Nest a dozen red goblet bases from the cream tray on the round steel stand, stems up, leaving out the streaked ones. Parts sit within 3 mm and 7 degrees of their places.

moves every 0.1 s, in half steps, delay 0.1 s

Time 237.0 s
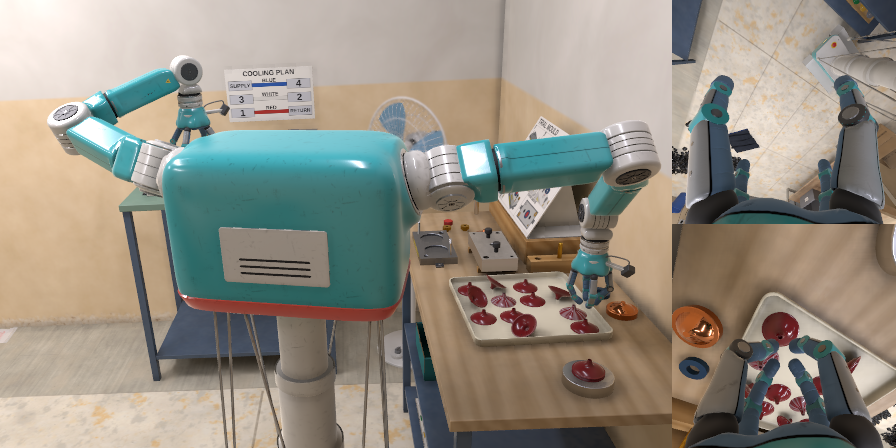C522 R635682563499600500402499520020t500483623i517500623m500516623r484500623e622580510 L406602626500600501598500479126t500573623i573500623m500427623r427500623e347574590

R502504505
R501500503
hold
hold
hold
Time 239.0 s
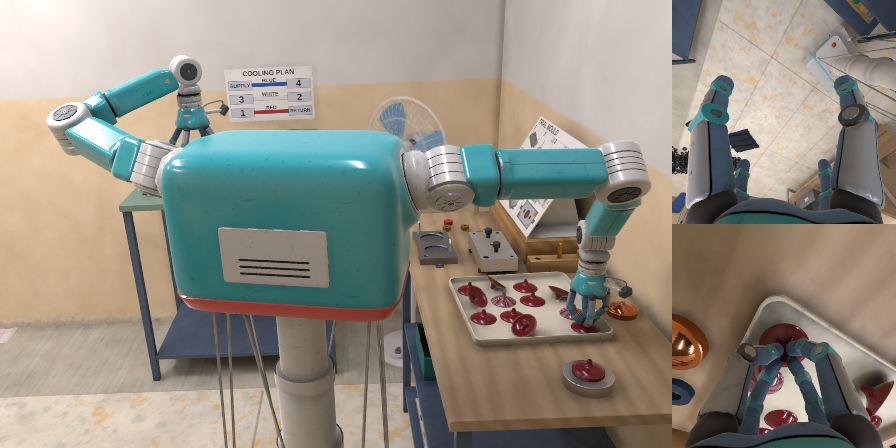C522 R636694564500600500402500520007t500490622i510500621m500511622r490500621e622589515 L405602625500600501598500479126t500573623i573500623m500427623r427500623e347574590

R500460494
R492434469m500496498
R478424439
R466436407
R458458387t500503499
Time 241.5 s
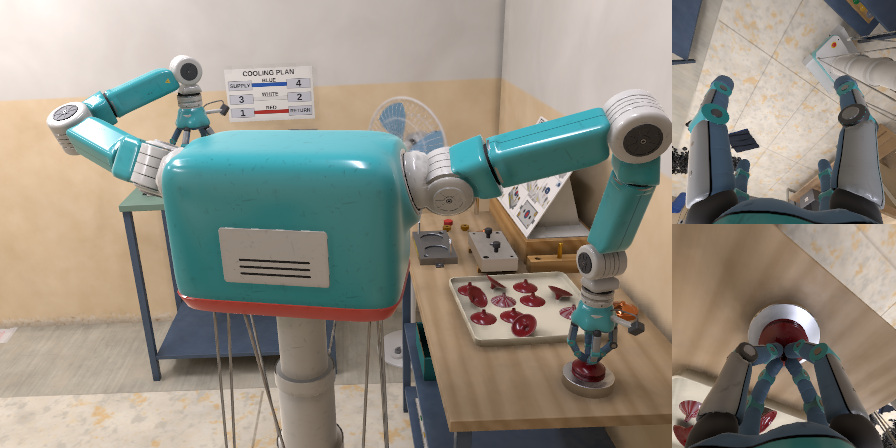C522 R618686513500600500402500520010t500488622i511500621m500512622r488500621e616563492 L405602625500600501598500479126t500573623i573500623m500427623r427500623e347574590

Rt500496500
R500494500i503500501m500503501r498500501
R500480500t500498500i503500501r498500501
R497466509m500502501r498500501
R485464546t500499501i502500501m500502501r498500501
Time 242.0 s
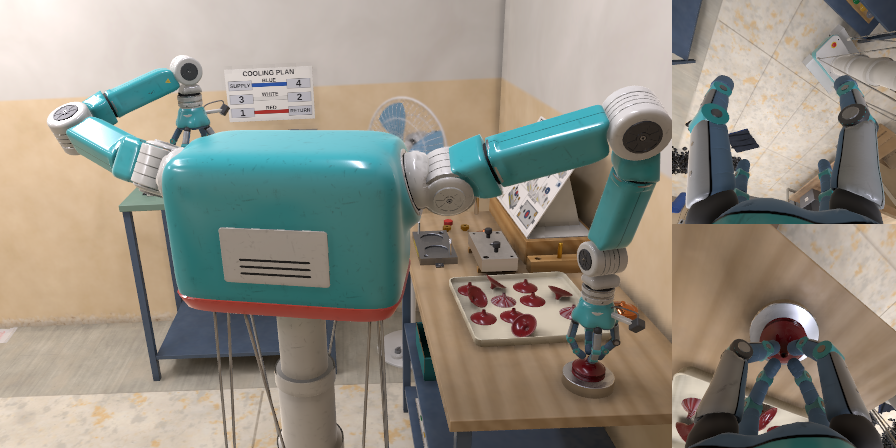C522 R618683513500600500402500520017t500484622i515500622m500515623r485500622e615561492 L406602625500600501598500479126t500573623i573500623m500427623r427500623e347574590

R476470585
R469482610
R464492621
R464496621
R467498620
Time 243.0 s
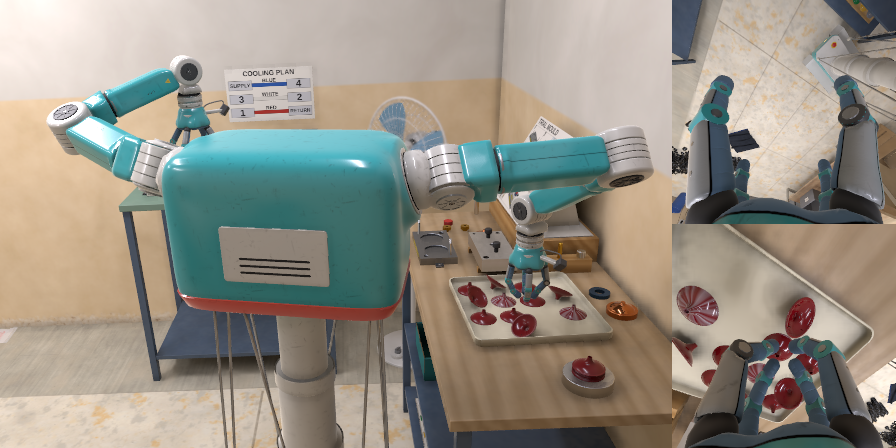C522 R600679572500600500402500520019t500484623i516500623m500516623r484500623e622582515 L406602626500600501598500479126t500573623i573500623m500427623r427500623e347573590

R488514538
R495510515
R498504506
hold
hold
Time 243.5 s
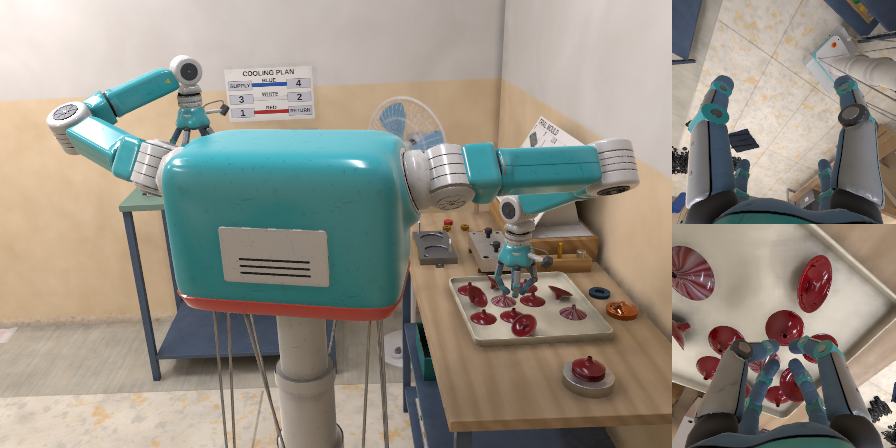C522 R597682580500600500402500520019t500484623i516500623m500516623r484500623e621589524 L405602626500600501598500479126t500573623i573500623m500427623r427500623e347573590

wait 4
R501498498
hold
hold
R499498497
R499500497
R499510497
R499524497
R501542498
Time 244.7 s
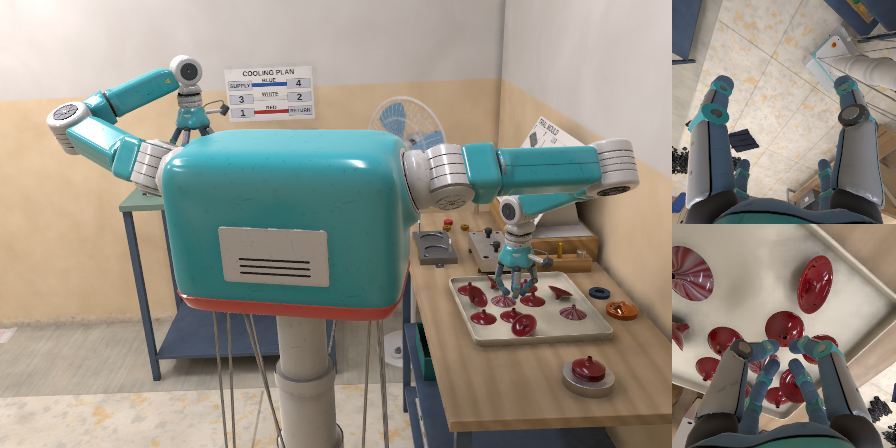C522 R597684579500600500402500520019t500484623i516500623m500516623r484500623e621591524 L405602625500600501598500479126t500573623i573500623m500427623r427500623e347573590

R501552498
R499542497
R499526497t500505500i496500500m500496500r504500500
R501512498i495500500m500495500
R500504500t500506500i495500500m500495500r505500500
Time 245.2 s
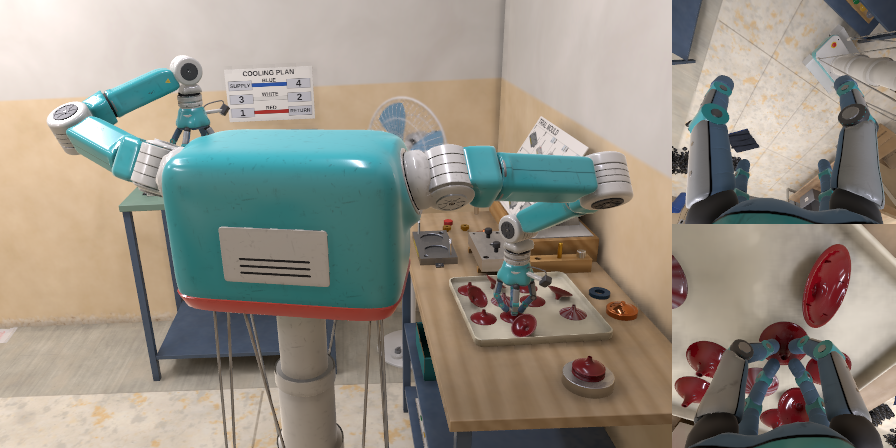C522 R597694579500600500402500520018t500484623i516500623m500516623r484500623e620597526 L406602626500600501598500479126t500573623i573500623m500427623r427500623e347573590

Rt500502498i496500498m500496498r503500498
R501506498t500505496i491500495m500491495r508500495
Rr508500495
hold
R501502498
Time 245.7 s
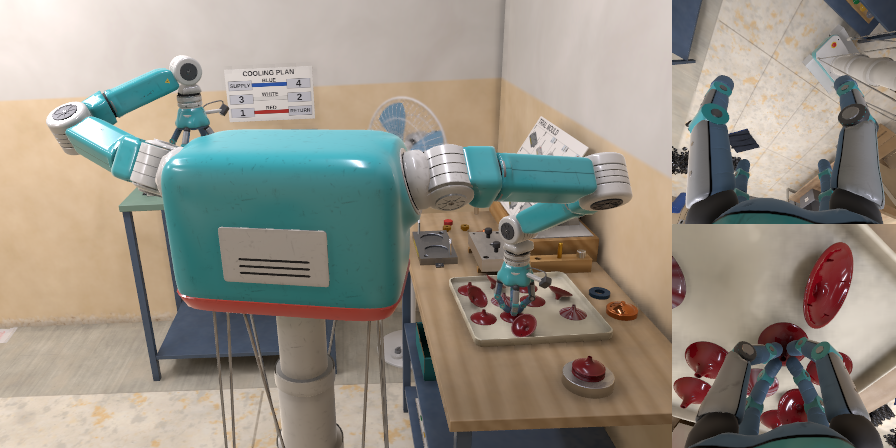C522 R597694580500600501402500520010t500489622i513500622m500512622r488500621e620597526 L405602625500600501598500479126t500573623i573500623m500427623r427500623e347573590

R499486497
R499464497
R501428496i497500499r503500499e507448486
R504406482
R514424443
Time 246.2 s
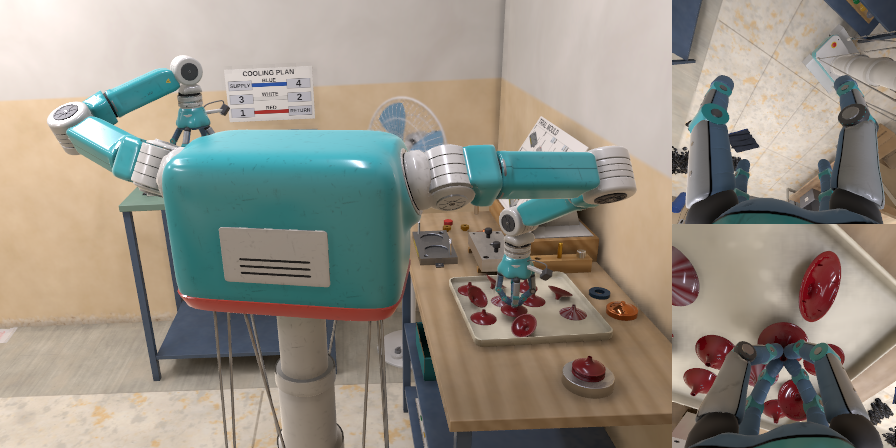C522 R598684579500600501402500520006t500489621i510500621m500509621r490500621e622587522 L406602626500600501598500479126t500573623i573500623m500427623r427500623e347574590

R528452406
R533474386
R533484380
R532490382 L498498499
R534492383
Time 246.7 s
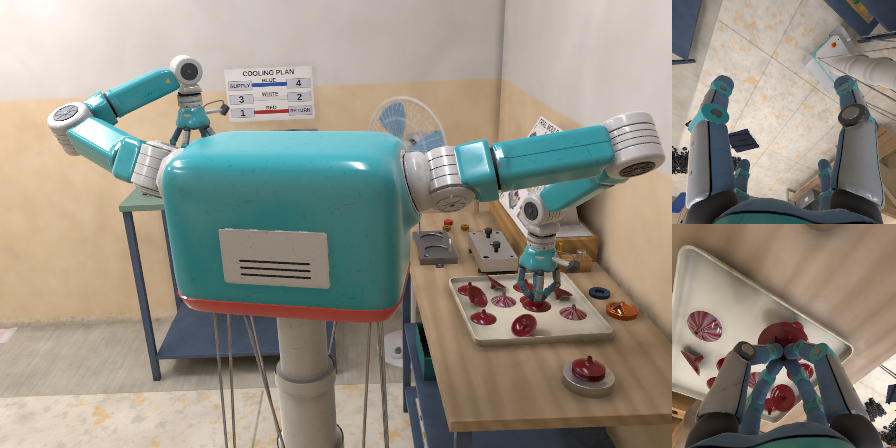C522 R606674552500600501402500520006t500489621i510500621m500509621r490500621e619568499 L405602625500600501598500479126t500573623i573500623m500427623r427500623e347574590

R534492383
R532494382
R530498388
R528502400
R522508427498502499500
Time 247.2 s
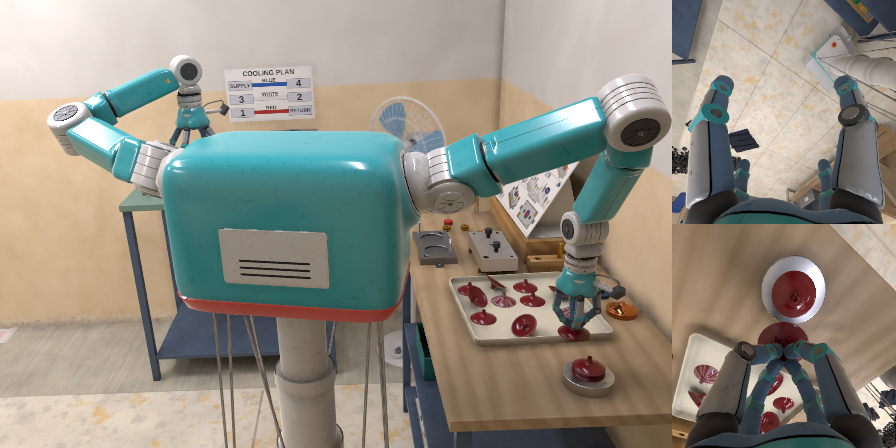C522 R614673523500600501402500520006t500489621i510500621m500509621r490500621e612556489 L405602625500600501598500479126t500573623i573500623m500427623r427500623e347574590

R513512458
R507512481
R500508494
Rr504500498
R500500500
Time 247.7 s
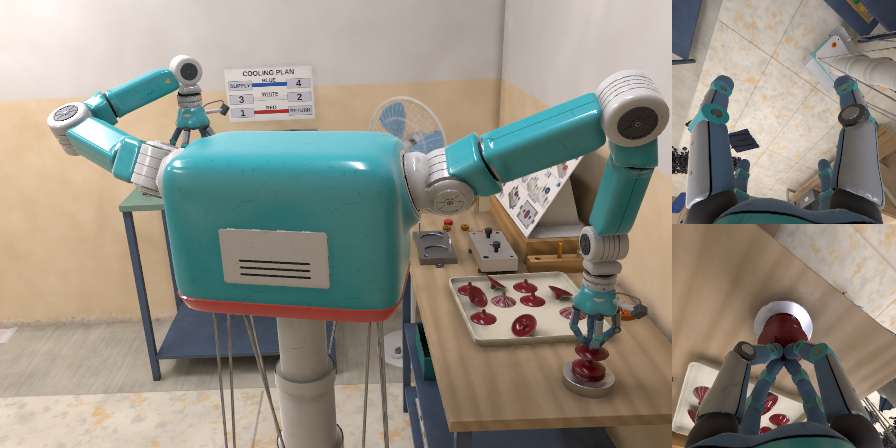C522 R618676513500600500402500521006t500489621i510500621m500509621r490500621e612555489 L405602625500600501598500479126t500573623i573500623m500427623r427500623e347574590

hold
hold
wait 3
R499498502
hold
hold
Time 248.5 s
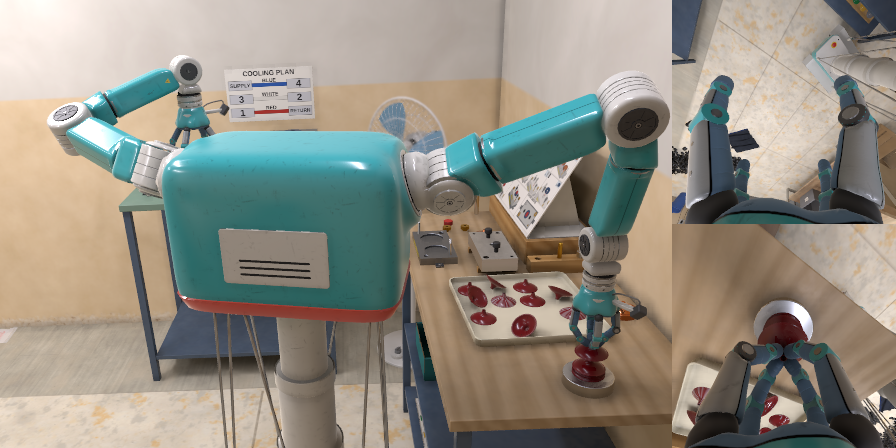C522 R618677513500600500402500521006t500489621i510500621m500509621r490500621e612555489 L405602625500600501598500479126t500573623i573500623m500427623r427500623e347574590

hold
R500512500499500502500t500502499
R500526500
R500530500
R500524500i498500499m500498500r503500499
R501514498t500501500i499500500m500499500r501500500
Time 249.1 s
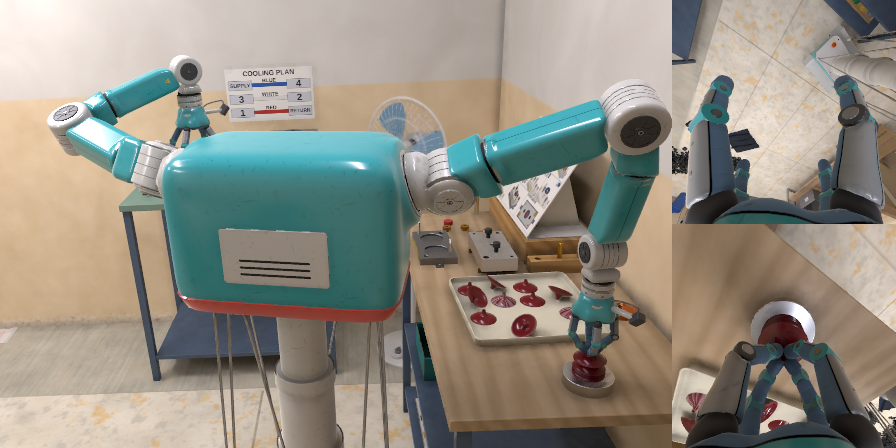C522 R618682513499600500402499521006t500489621i510500621m500509621r490500621e615560491 L406602625500600501598500479126t500573623i573500623m500427623r427500623e347574590

R501506498t500499500i501500500m500501500r499500500
Rt500498500i502500500m500502500r498500500
hold
hold
Rt500498501i503500501m500503501r498500501
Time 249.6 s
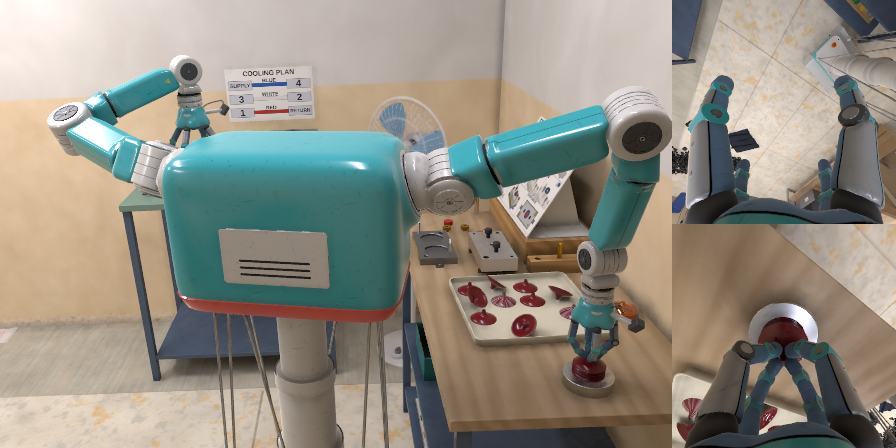C522 R618684513499600499402500521011t500487622i511500621m500511621r488500621e615561491 L405602625500600501598500479126t500573623i573500623m500427623r427500623e347574590

R500496500t500497501i504500501m500504501r497500501
R500482500t500497501i504500501m500504501r496500501
R496468505i503500501m500504501r497500501
R479466535i502500501r498500501
R460472569t500499501
R448482590r499500501
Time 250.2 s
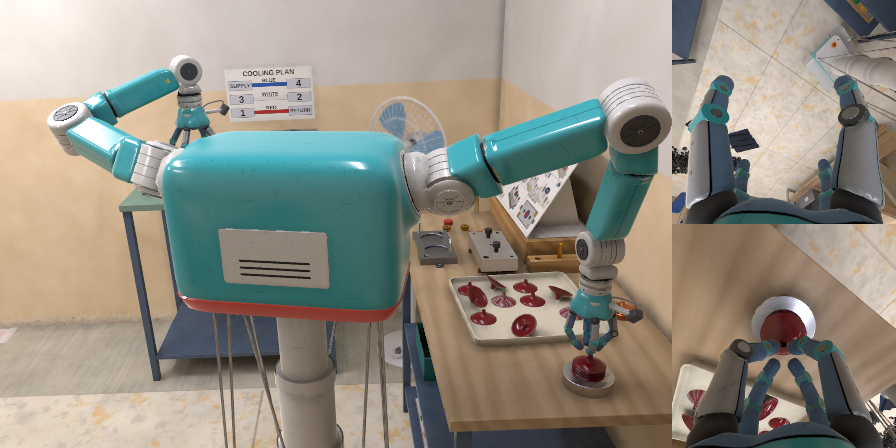C522 R616679516500600499402500521018t500484623i516500622m500516623r485500622e613558490 L405602625500600501598500479126t500573623i573500623m500427623r427500623e347574590

R443492598
R442498602
R442500602502498501500
R441502604e527562567
R441502604e521568578
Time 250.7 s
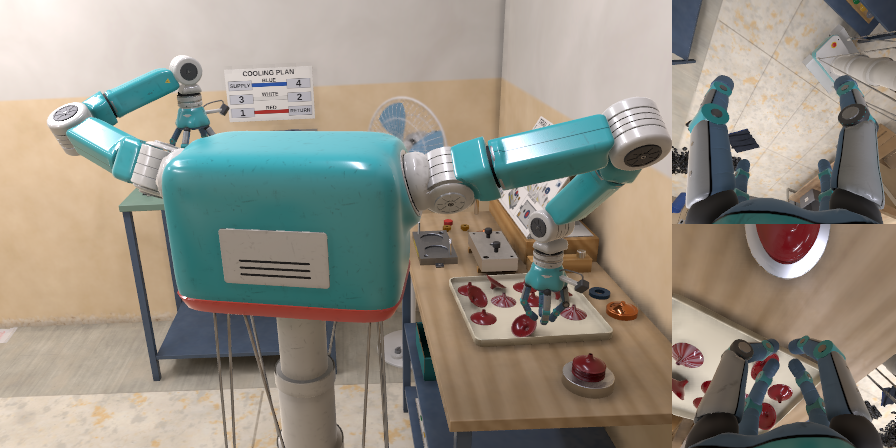C522 R598677545499600500402499520020t500483624i516500623m500516623r483500623e620572503 L405602625500600501598500479126t500573623i573500623m500427623r427500623e347574590

R442502602501500498500e513570581
R441506598e505572587
R445508597e497562590 Le501502503
R450512584
R465514555
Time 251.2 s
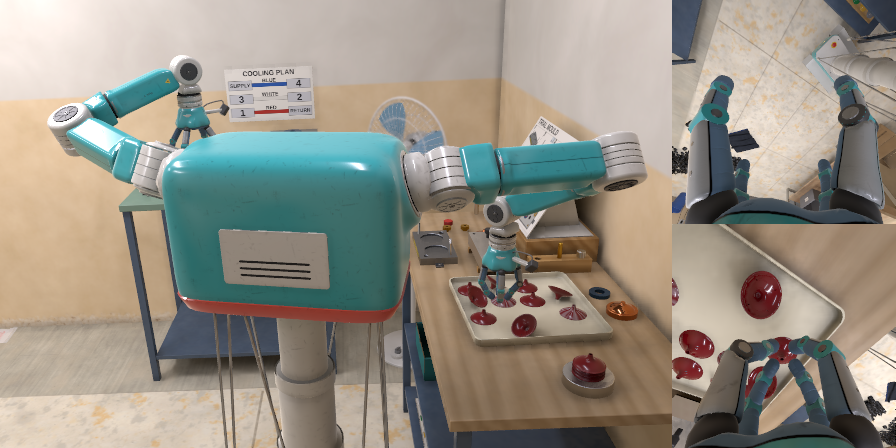C522 R582679573500600500402500520020t500483624i516500623m500516623r483500623e621590526 L405602626500600501598500479126t500573623i573500623m500427623r427500623e347574590

R482514527
R494508511
R499504504
hold
R498498499
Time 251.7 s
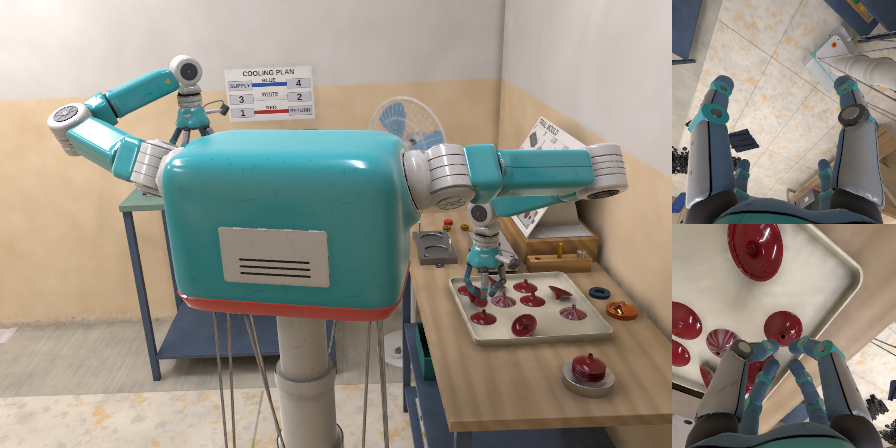C522 R579682579500600500402500520020t500483624i516500623m500516623r483500623e620593531 L405602625500600501598500479126t500573623i573500623m500427623r427500623e347574590

hold
hold
R501510498
R503526499
R503542499
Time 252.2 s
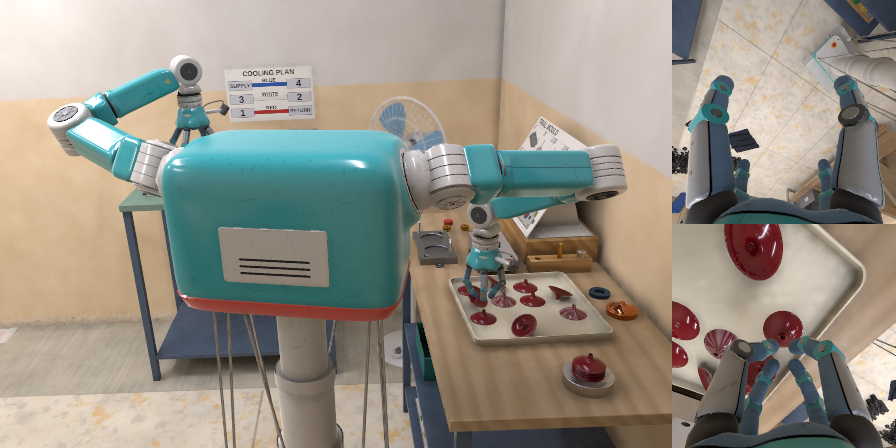C522 R579684579500600500402500520020t500483624i516500623m500516623r483500623e619594531 L405602626500600501598500479126t500573623i573500623m500427623r427500623e347574590

R503550499
R501542498501500498500
R501526498t500505500i497500501m500497501r504500500
R501512498t500506500i496500501m500496501r505500500
R500504500t500506500i495500500m500495500r505500500
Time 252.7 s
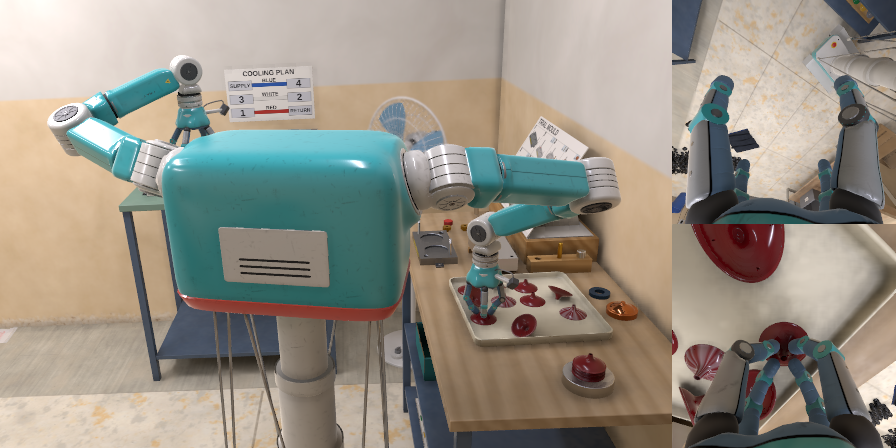C522 R579694579500600500402500520016t500486624i516500624m500516624r485500624e618601532 L405602625500600501598500479126t500573623i573500623m500427623r427500623e347574590

Rt500502498i497500498m500497498r503500498
Rt500505496i492500495m500492495r508500495
Rt500506496i490500495m500491495r509500495
R501504498i491500496
R501502498m500495498
R501486498
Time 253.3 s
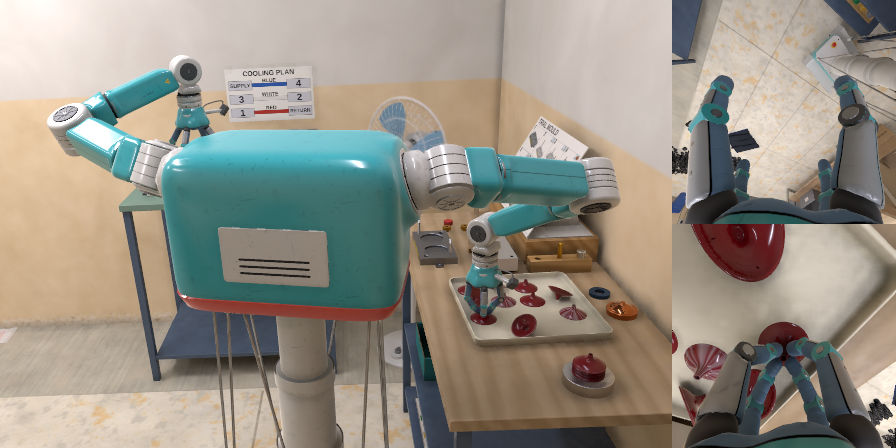C522 R579694579501600500402500520007t500489622i512500622m500509621r489500621e618601533 L405602625500600501598500479126t500573623i573500623m500427623r427500623e347574590

R504464495
R515438476
R528426446
R544436420
R555454403m500497498
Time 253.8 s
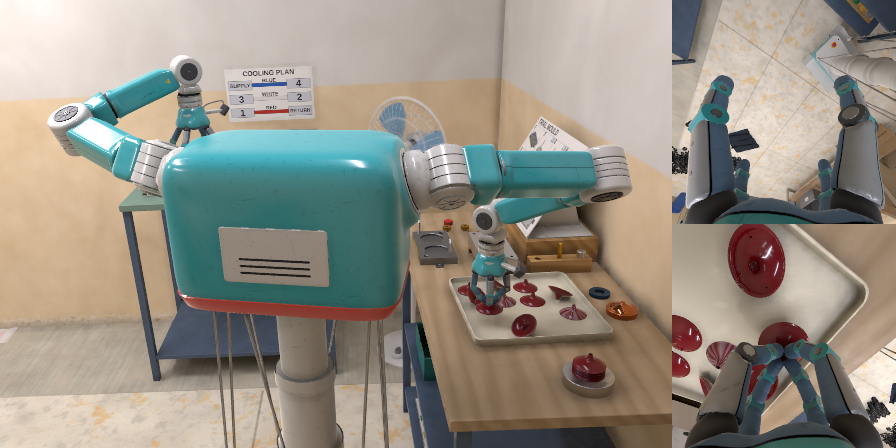C522 R584681571501600501402501520006t500490622i510500621m500509621r490500621e622587520 L405602626500600501598500479126t500573623i573500623m500427623r427500623e347574590

R559470396
R558478393
R559480392
R561482390
R561484392
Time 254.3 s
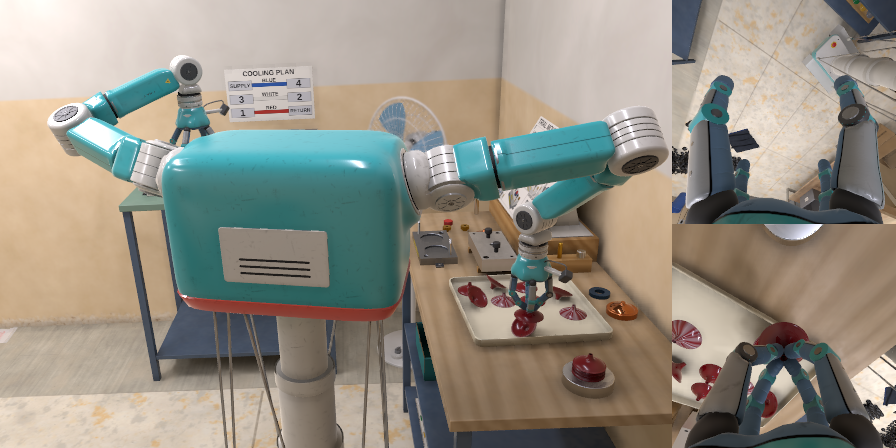C522 R600674543501600501402501520006t500490622i510500621m500509620r490500621e618565496 L405602626500600501598500479126t500573623i573500623m500427623r427500623e347574590

R560484394i497500499
R558488398
R554494405e474464473
R537502433i496500498e487486484
R523510461t500504498m500496498r505500498
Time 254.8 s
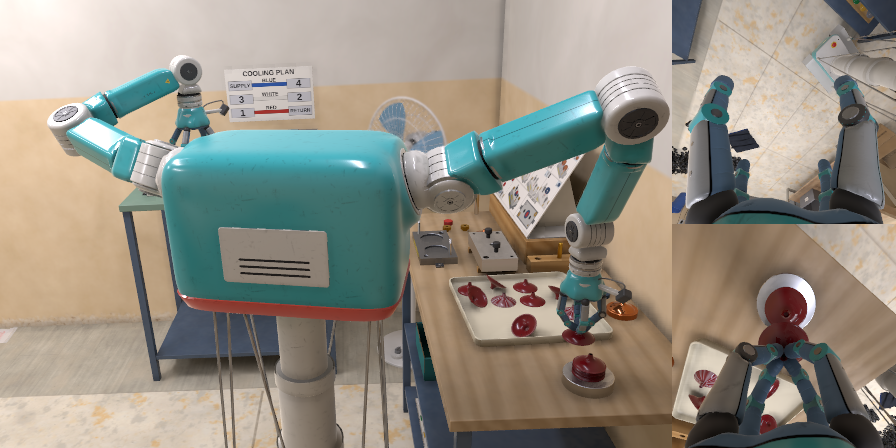C522 R616672516501600500402501520006t500490622i510500621m500509620r490500621e610552487 L405602625500600501598500479126t500573623i573500623m500427623r427500623e347574590

R511510483
R504506495
R500504500
hold
hold
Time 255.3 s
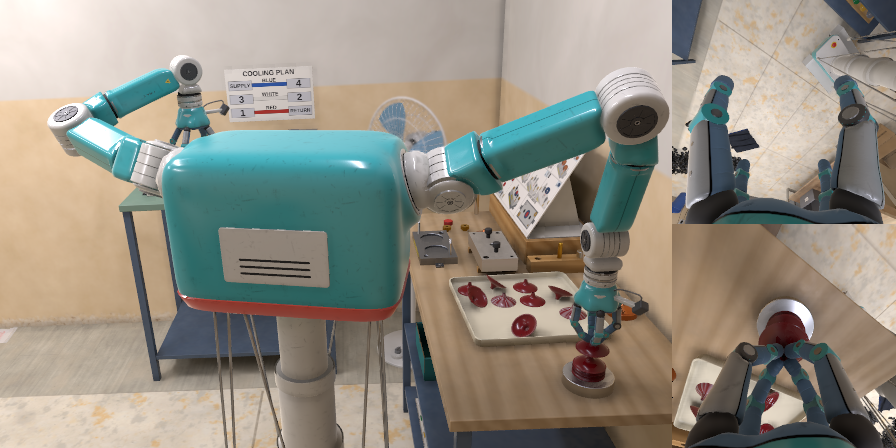C522 R618675513501600500402501520006t500490622i510500621m500509620r490500621e611553488 L405602625500600501598500479126t500573623i573500623m500427623r427500623e347574590

hold
R496512499
R496526499
R498530499499500502500
R498524499t500503499i497500499m500497499r504500498
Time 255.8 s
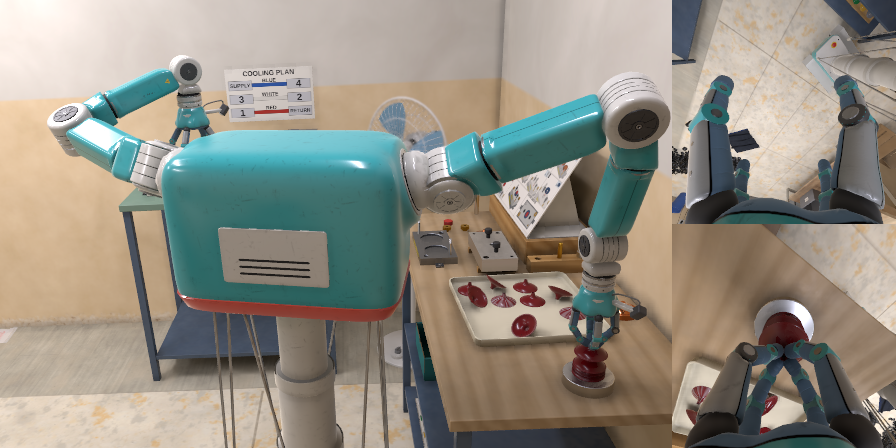C522 R618679513500600500402500520006t500490622i510500621m500509620r490500621e613557490 L405602625500600501598500479126t500573623i573500623m500427623r427500623e347574590

R498514499t500501499i499500499m500499499r501500499
R501506498t500499500i501500500m500501500r499500500
Rt500498500i502500500m500502500r498500500
Rt500497500i503500500m500503500r497500500
hold
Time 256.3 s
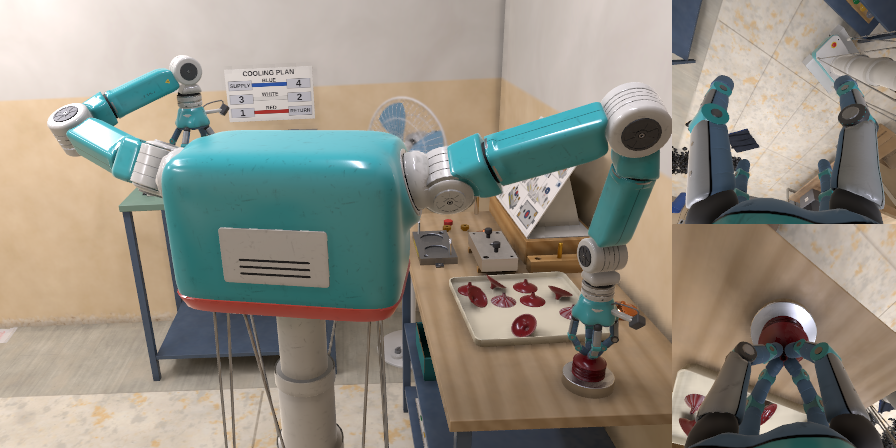C522 R618682513500600500402500520009t500488622i511500621m500510621r489500621e614560491 L405602625500600501598500479126t500573623i573500623m500427623r427500623e347574590

Rt500497500i502500501m500503501r497500501
R500494500t500497501i503500502m500503502r497500502
R499480502m500504502r497500502
R498466510i502500501r497500501
R499466551i502500500
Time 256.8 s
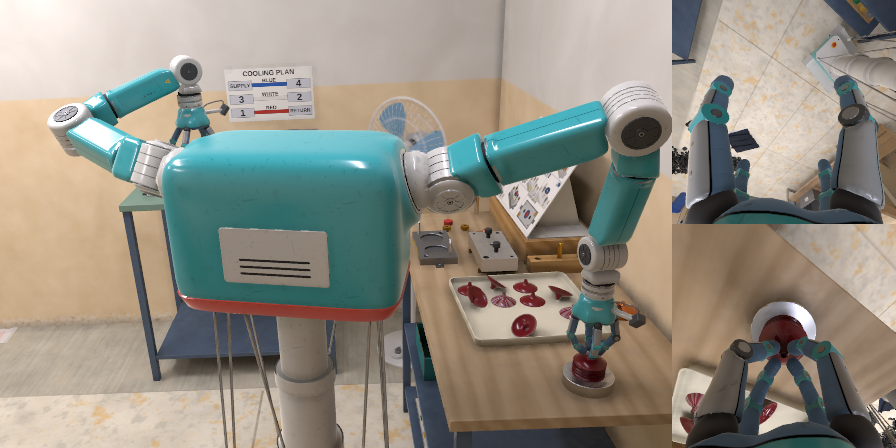C522 R618680513500600500402500520016t500484623i515500623m500514622r485500623e614558490 L406602625500600501598500479126t500573623i573500623m500427623r427500623e347574590

R497474595t500499500m500502501
R497488620i501500500
R498498627
R498502629
R498504629
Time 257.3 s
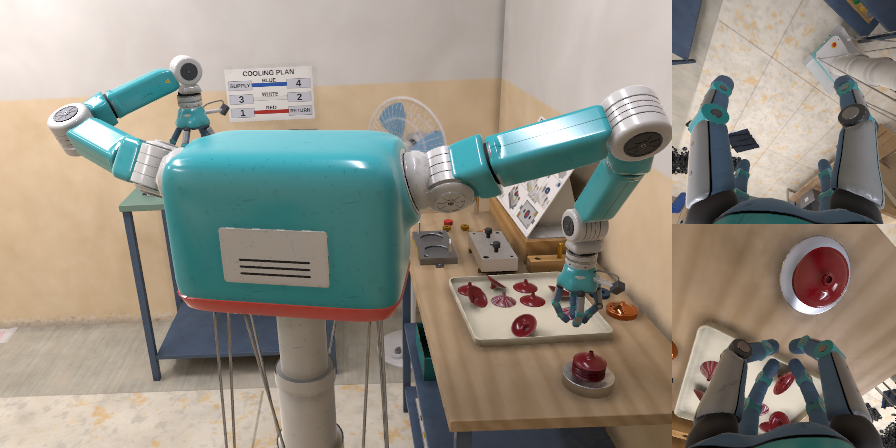C522 R617675541500600500402500520020t500483623i516500623m500517623r484500623e619567498 L406602626500600501598500479126t500573623i573500623m500427623r427500623e347574590

R496504628
R496504628e516562580
R498506629501500498500e508560588
R497506626e499558596
R497510620e490556597
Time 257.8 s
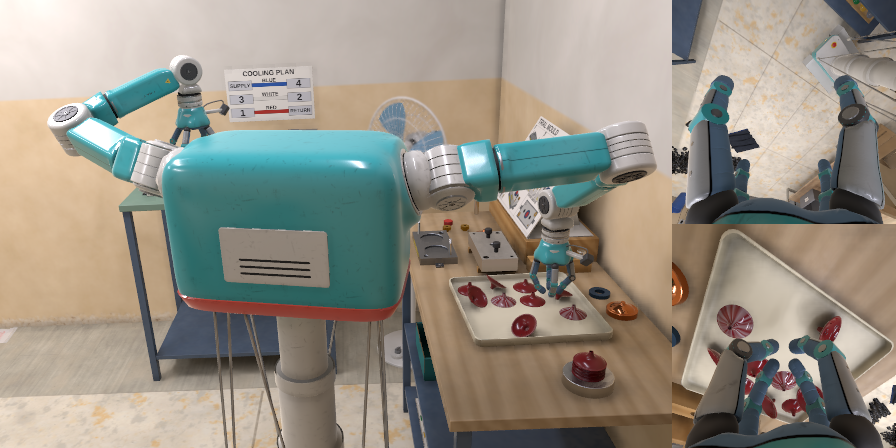C522 R616677574500600500402500520020t500483623i517500623m500517623r483500623e622581515 L405602626500600501598500479126t500573623i573500623m500427623r427500623e347574590

R498514610e484552592
R498516576
R498516540
R501510515
R501504504
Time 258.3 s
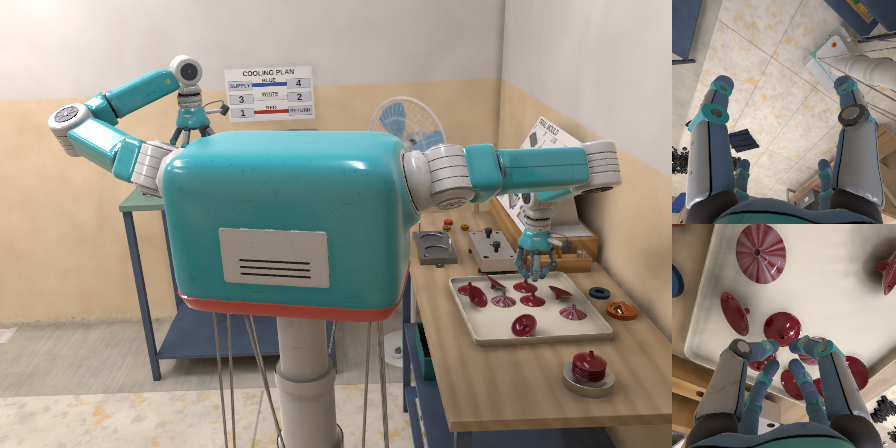C522 R614682599500600500402500520020t500483623i517500623m500517623r483500623e618593536 L405602626500600501598500479126t500573623i573500623m500427623r427500623e348575590

hold
hold
hold
hold
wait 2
R501510498
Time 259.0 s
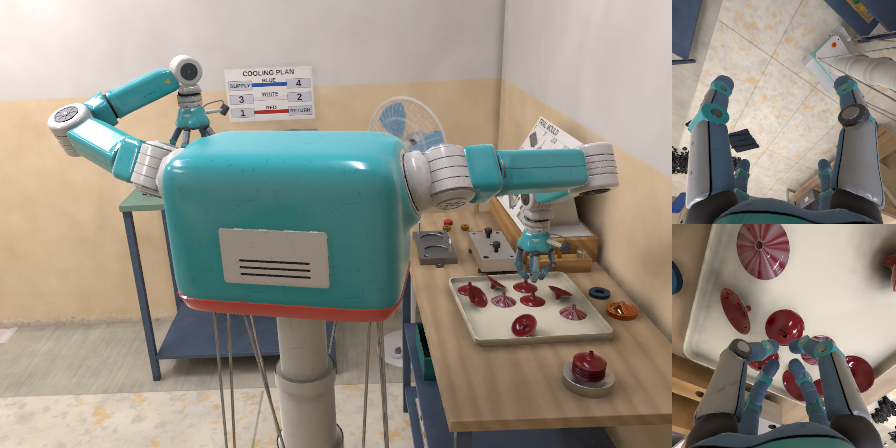C522 R615682599500600500402500520020t500483623i517500623m500517623r483500623e618594536 L405602626500600501598500479126t500573623i573500623m500427623r427500623e348575591

R501524496
R499540496
R501548496
R499542496
R501526498t500504500i496500500m500496500r504500500
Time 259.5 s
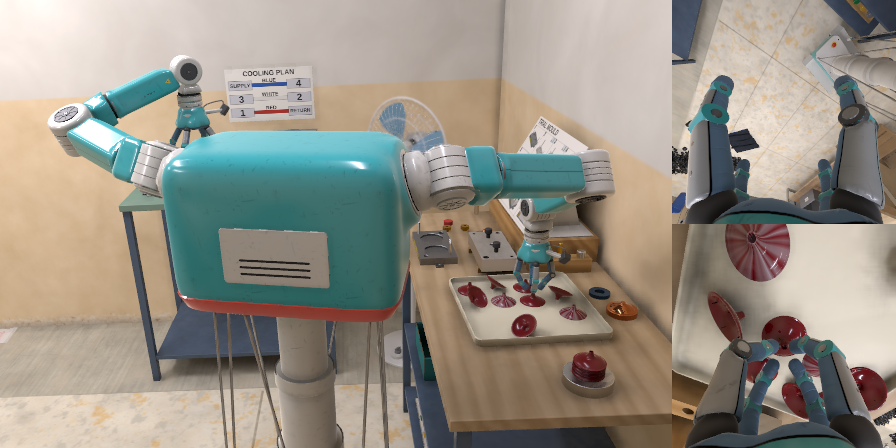C522 R615691599500600500402500520020t500483623i517500623m500517623r483500623e617599537 L405602626500600501598500479126t500573623i573500623m500427623r427500623e348575591

R501512498500500500500t500505500m500495500
R499504497i495500500m500495500r505500500
Rt500505500i501500500m500500499r500500499
Rt500501500i498500499m500497499r502500499
R501504498t500504497i493500496m500492496r507500496
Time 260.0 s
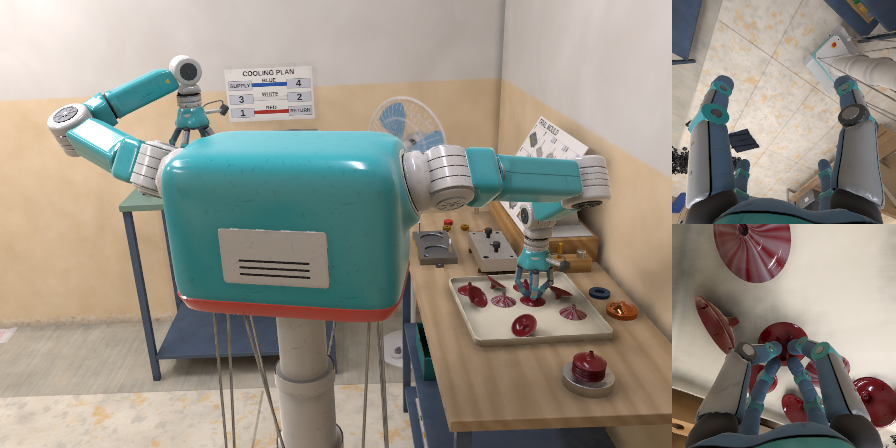C522 R615694599500600500402500520013t500488623i515500623m500514623r486500623e616601538 L405602625500600501598500479126t500573623i573500623m500427623r427500623e348575591

Rt500504497i490500496m500490496r509500496
R499500497
R501486498i493500497
R502466494
R501440475
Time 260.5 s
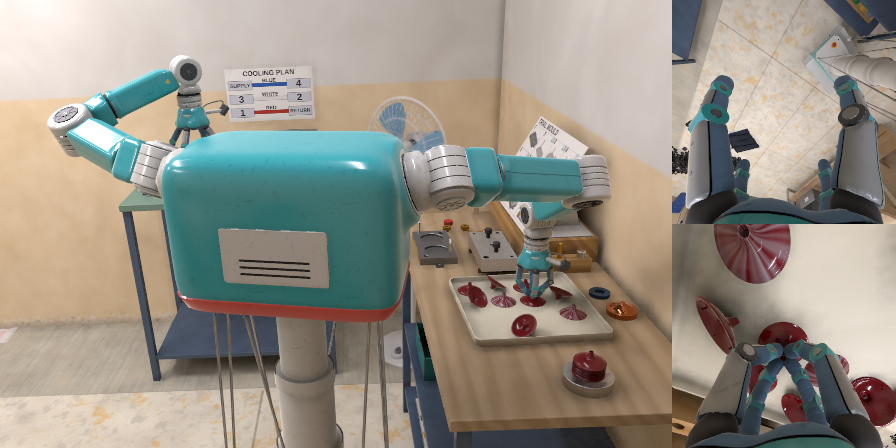C522 R615693598500600500402500520006t500489622i510500621m500509621r490500621e617599537 L406602626500600501598500479126t500573623i573500623m500427623r427500623e348575591

R500426447
R500434417
R502452394
R502468384e508434414
R500476383
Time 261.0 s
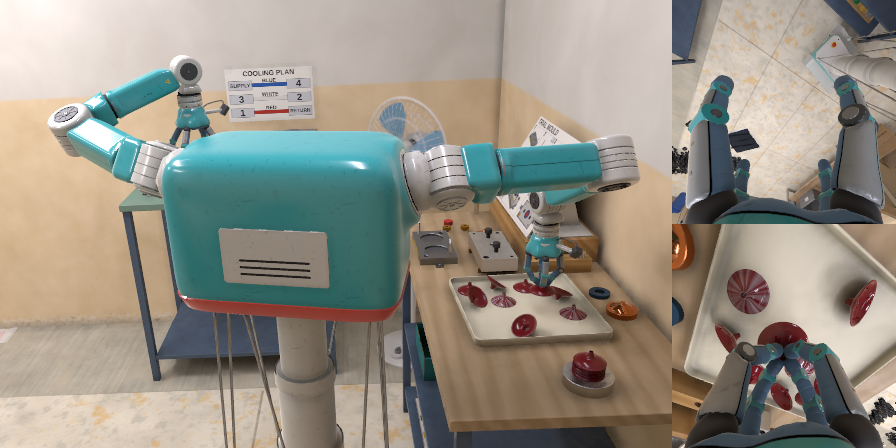C522 R616677579501600500402501520006t500489622i510500621m500509621r490500621e622582516 L406602625500600501598500479126t500573623i573500623m500427623r427500623e348574591

R501480381
R501482379
R503482382
R503482382
R502482384
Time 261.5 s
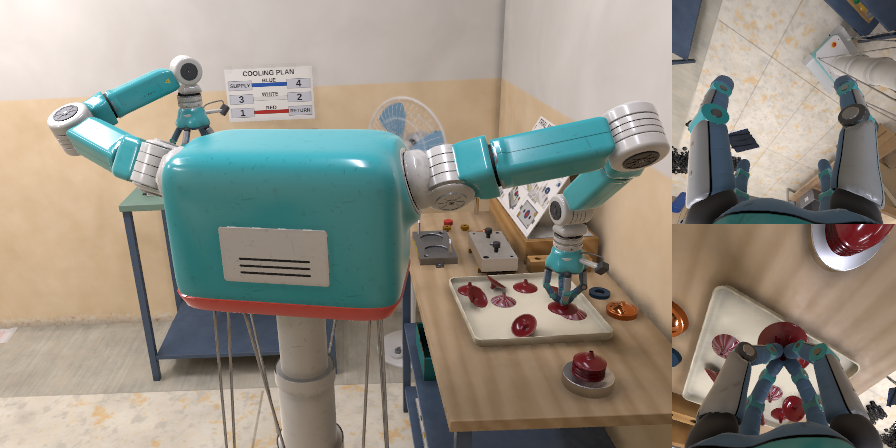C522 R617673546501600500402501520006t500489622i510500621m500509621r490500621e617563496 L405602625500600501598500479126t500573623i573500623m500427623r427500623e347574590

R502484384499500502500
R502490388e464450457
R501494398
R499502427
R501508456
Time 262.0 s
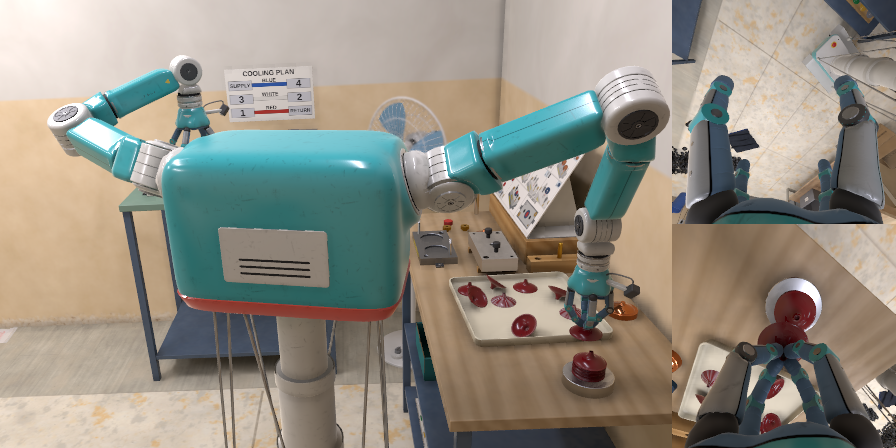C522 R617670517500600500402500520006t500489622i510500621m500509621r490500621e609551486 L405602625500600501598500479126t500573623i573500623m500427623r427500623e347574590

R502510482
R501508496
hold
R501500498
hold
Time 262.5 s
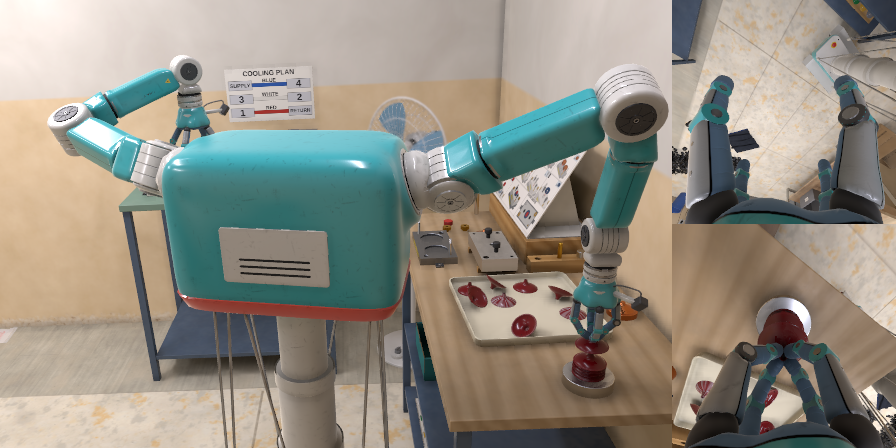C522 R618672513500600500402500520006t500489622i510500621m500509621r490500621e610552487 L405602625500600501598500479126t500573623i573500623m500427623r427500623e347574590

hold
hold
R497514501i496499498r505499498
R498528499i496499498r505499498
R500530500i496499498r505499498
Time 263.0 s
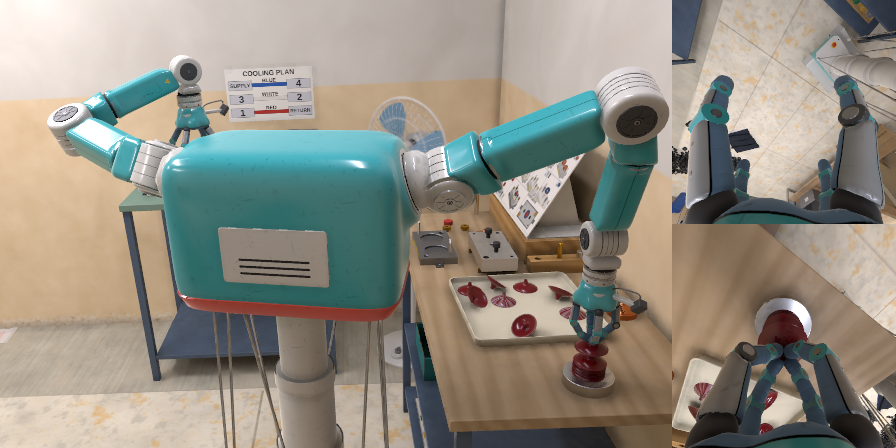C522 R617676513500600500402500520006t500489622i510500621m500509621r490500621e612555488 L405602625500600501598500479126t500573623i573500623m500427623r427500623e347574590

R500526500t500503499i497499499m500497499r503499499
R501516498t500501500i499500500m500499500r501500500
R501506498t500499500i501500500m500501500r499500500
Rt500498500i502500500m500502500r498500500
Rt500497500i503500500m500503500r497500500
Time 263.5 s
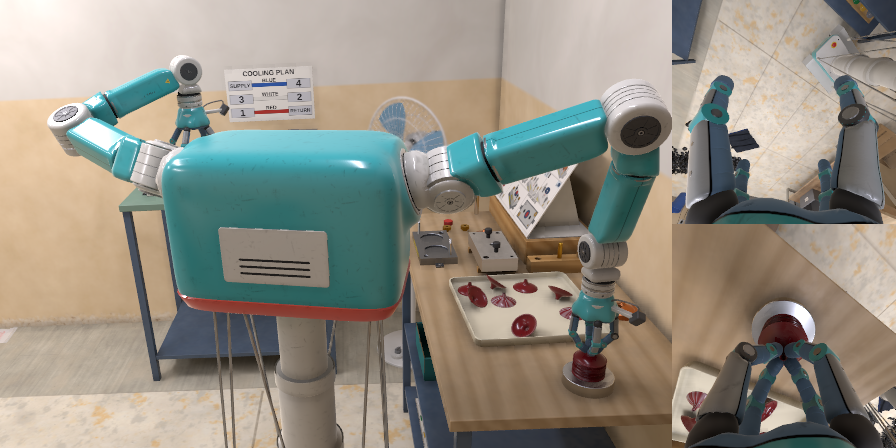C522 R618680513500600500402500520008t500488622i511500622m500510622r490500622e614558490 L405602625500600501598500479126t500573623i573500623m500427623r427500623e347574590

hold
Rt500498500i503500500m500504500r497500500
R500496500t500498500i503500501m500504501r497500501
R500482500i503500501m500504501r497500501
R500468506t500498500r497500501
